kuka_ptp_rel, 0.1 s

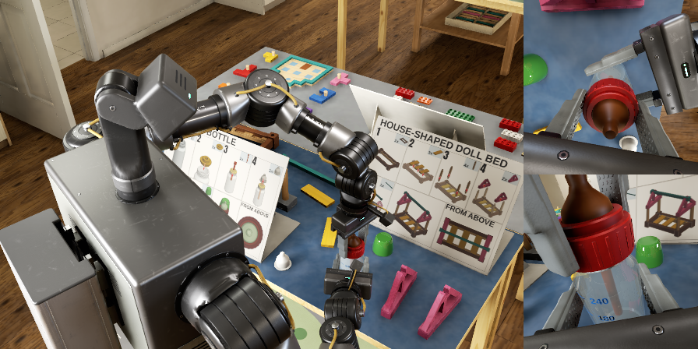R joints 12 8 -40 84 -5 -9 -167, 566 21 72, 74 65 -19, 66 -75 0, 59. L joints 91 -2 -117 71 -64 10 -101, 559 14 135, 0 1 -100, -100 -7 0, 57. Torso joints 794. Base. Camera -191 -753 1197, 43 66 -61, 81 -58 -6

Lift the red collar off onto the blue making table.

R: GRIP(44.8)
L: PTP_REL {A1 -1.10, A2 0.38, A3 2.40, A4 -0.68, A5 -1.98, A6 -1.54, A7 10.21}
L: GRIP(45.0)
